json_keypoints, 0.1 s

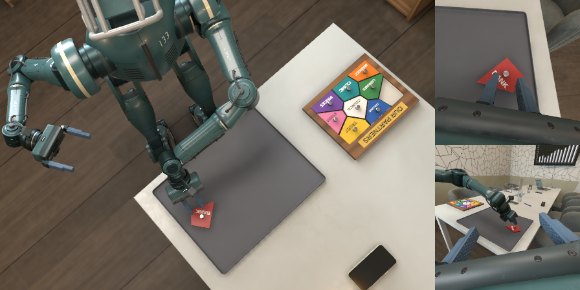R 263 -321 1025, 68 73 -7, 71 -64 28, 110. L 542 -91 824, 61 0 -79, 0 -100 -1, 31. Base. Camera 829 -30 2271, -29 7 -95, 46 88 -8
{"right": {"points": [181.0, -408.8, 1033.4, 216.3, -279.6, 1006.9, 309.2, -363.0, 1043.2]}, "left": {"points": [468.9, -91.5, 918.8, 541.9, -116.7, 823.4, 541.9, -65.2, 823.7]}, "base": [0.0, 0.0, 0.000]}

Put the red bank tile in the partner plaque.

{"right": {"points": [181.1, -408.7, 1033.4, 216.3, -279.6, 1006.9, 309.2, -362.9, 1043.3]}, "left": {"points": [476.9, -90.6, 911.8, 549.9, -115.7, 816.4, 549.9, -64.3, 816.7]}, "base": [0.0, 0.1, 0.000]}
